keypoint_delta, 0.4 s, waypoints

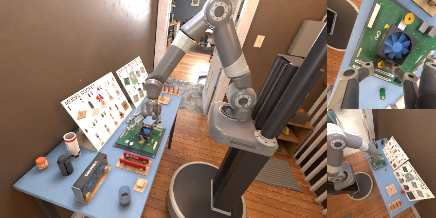R -21 611 716, -4 100 -1, -98 -4 -18, 15, tips 0 -21 176, 30 120 161, 0 18 178, -30 123 158. Base. Camera 672, 6 55 83, 99 -11 0

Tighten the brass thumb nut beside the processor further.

R500500496484499490519500525t500525488i500490508m500462480r500487510 B500500500
